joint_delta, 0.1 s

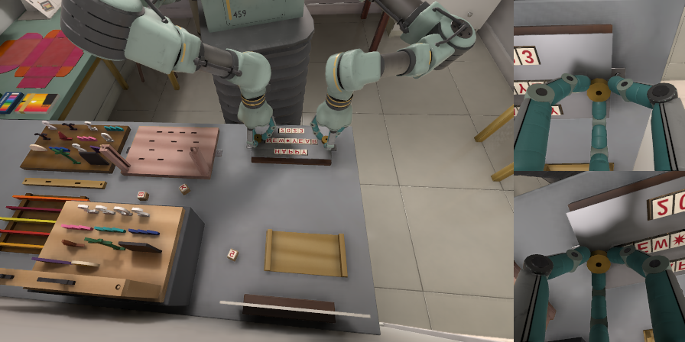R joints 108 10 -130 127 -114 59 -112, 341 -52 46, 0 0 -100, 87 49 0, 24, tips 0 -20 147, 16 9 147, -18 9 147. L joints 67 38 -78 123 -149 121 145, 396 149 46, 1 1 -100, -24 97 0, 24, tips 0 20 146, 18 -10 146, -17 -10 146. Torso joints 347. Base. Camera 794 -93 640, -49 3 -87, 17 98 -7

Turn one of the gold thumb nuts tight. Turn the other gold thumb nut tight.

R500501500499501500499484t500506496i492495495m510496495 L500500501499501499499483t500491496i487507493m512507494 B500500500
